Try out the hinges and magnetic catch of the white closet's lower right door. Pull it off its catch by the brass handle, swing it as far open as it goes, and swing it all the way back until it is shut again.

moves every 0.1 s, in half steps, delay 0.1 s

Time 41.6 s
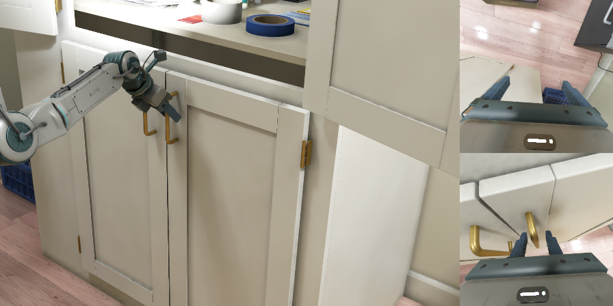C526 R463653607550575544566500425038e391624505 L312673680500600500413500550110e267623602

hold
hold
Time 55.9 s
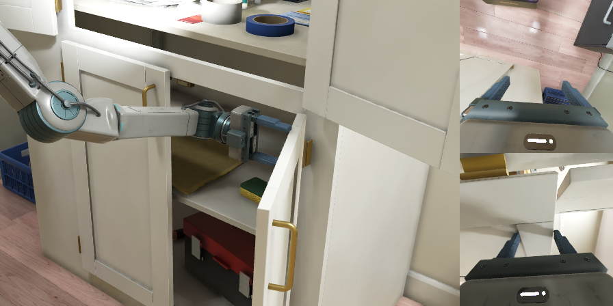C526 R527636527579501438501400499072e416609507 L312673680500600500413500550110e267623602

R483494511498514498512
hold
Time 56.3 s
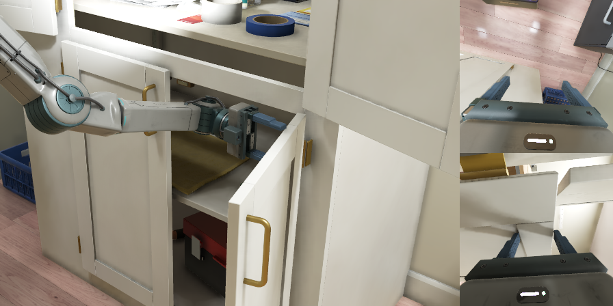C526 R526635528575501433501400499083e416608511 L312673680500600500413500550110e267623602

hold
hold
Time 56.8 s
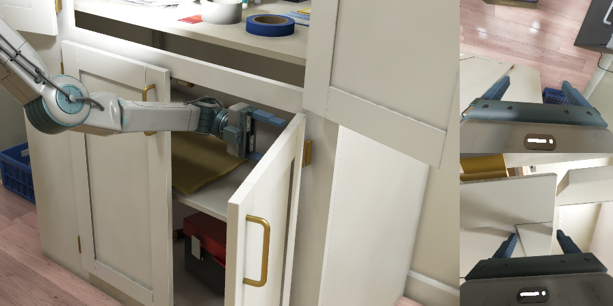C526 R526635528575500434500400500084e416609511 L312673680500600500413500550110e267623602

hold
R497494497
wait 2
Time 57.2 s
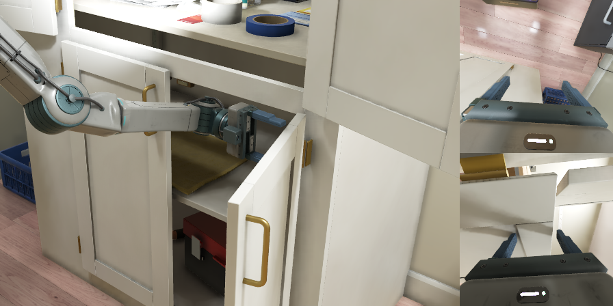C526 R526635528575500434500400500084e416609511 L312673680500600500413500550110e267623602

hold
R488492497503500503460
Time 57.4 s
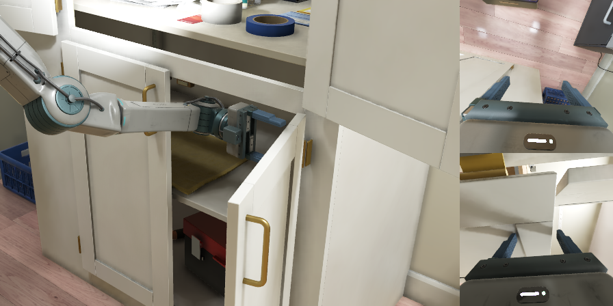C526 R526635528575500434500400500084e416609511 L312673680500600500413500550110e267623602

R479488493506500508460
R466480488513498513460
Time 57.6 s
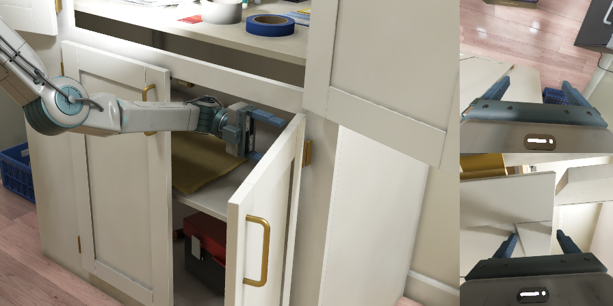C526 R524634527575504434503400498084e415609508 L312673680500600500413500550110e267623602

R458470484518498519500
R457456482523498524500
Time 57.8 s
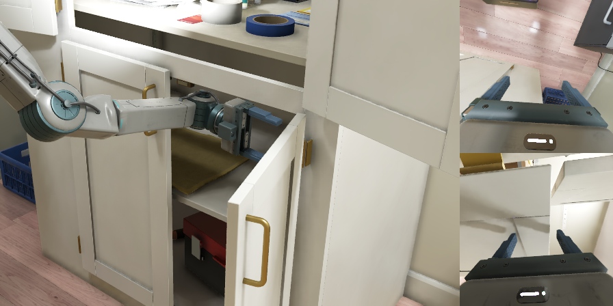C526 R520632526575512435509401492061e414610501 L312673680500600500413500550110e267623602

R463446481524498528460
R475440482527496533460
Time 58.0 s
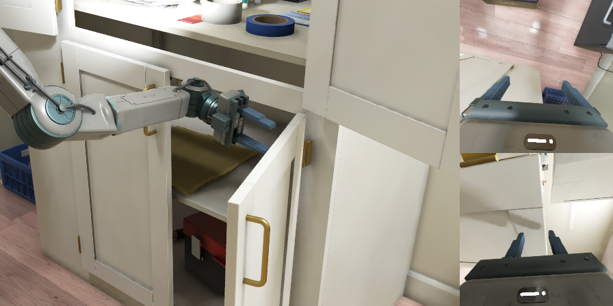C526 R518629525574521436516402486044e416608493 L312673680500600500413500550110e267623602

R490440481527496533460
R505442479529496533460
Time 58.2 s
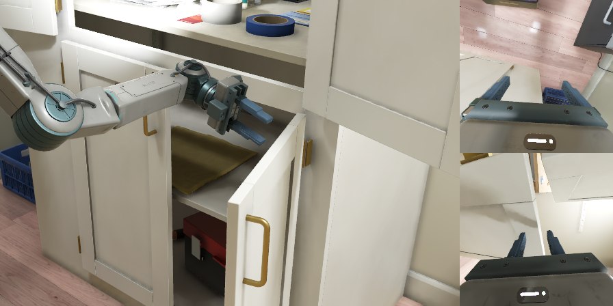C526 R516624523573534440526406478023e420603485 L312673680500600500413500550110e267623602

R517448477529498533477
R528454478529498533500
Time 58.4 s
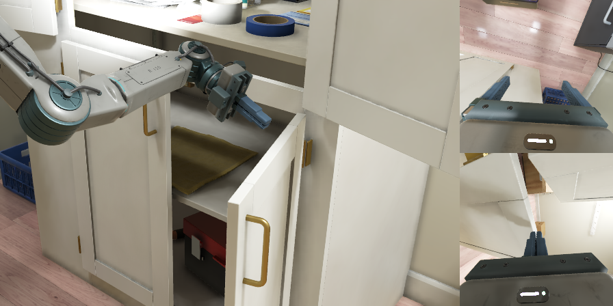C526 R518619521569546444536411471000e425595480 L312673680500600500413500550110e267623602

R536464475527498533500
R543474475529496533500
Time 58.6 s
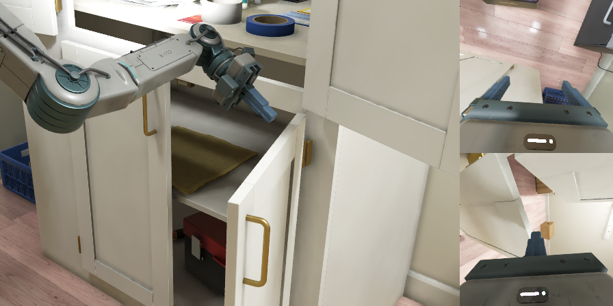C526 R521616519564557449545418464000e430587476 L312673680500600500413500550110e267623602

R547486476529496533500
R549498476529496533500
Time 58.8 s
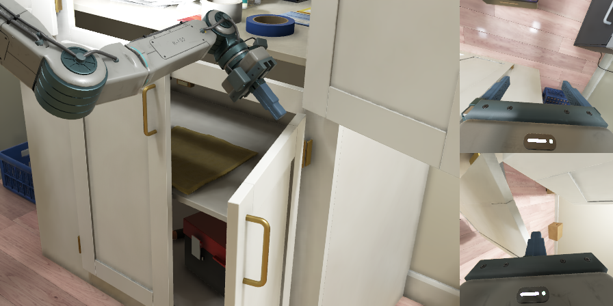C526 R526615517558568455553427458000e434580473 L312673680500600500413500550110e267623602

R548510478529496533500
R544522479529496533500
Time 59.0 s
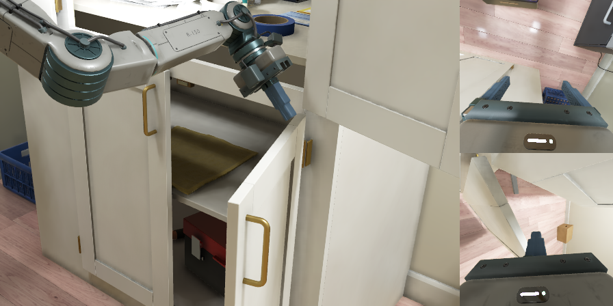C526 R531616515549580464563439451000e436576474 L312673680500600500413500550110e267623602

R537534482530496531500
R528544486528498529500
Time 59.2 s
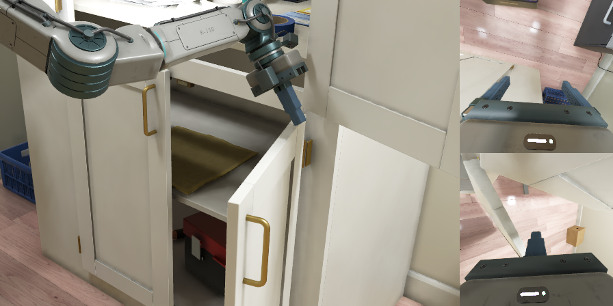C526 R535620513541587472569451447000e438574476 L312673680500600500413500550110e267623602

R519552490525498526500
R505556497
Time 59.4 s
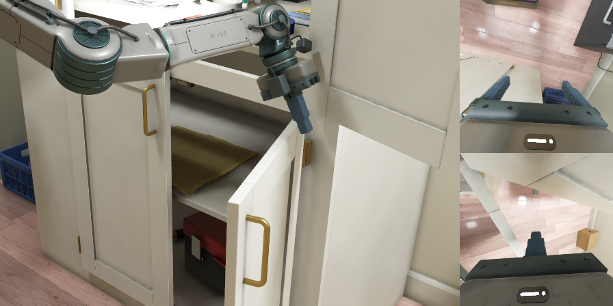C526 R537625513533592479573461444000e439574479 L312673680500600500413500550110e267623602

R492554500506498508500
R480544506
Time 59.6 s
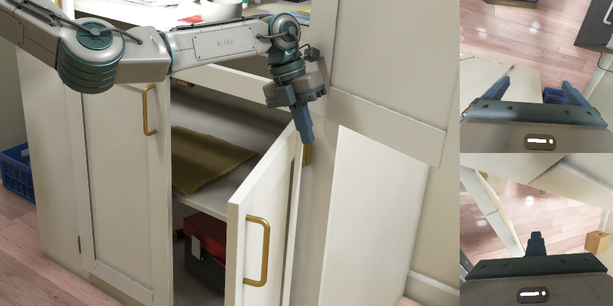C526 R536630513532593480574463444000e439576481 L312673680500600500413500550110e267623602

R476528505
R474512506
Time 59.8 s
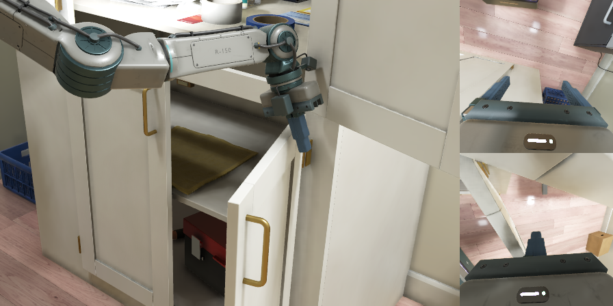C526 R534633514532593480574463444000e438577480 L312673680500600500413500550110e267623602

R470504507
R465498508
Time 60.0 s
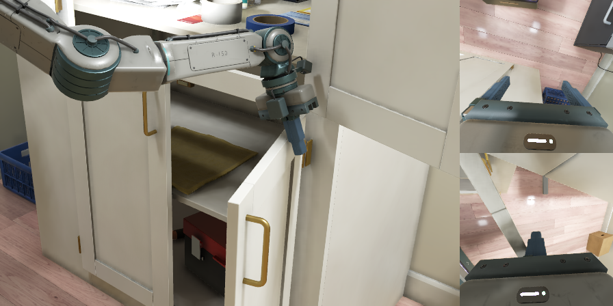C526 R533633514532593480574462444000e437577478 L312673680500600500413500550110e267623602

R456498513
R454496514
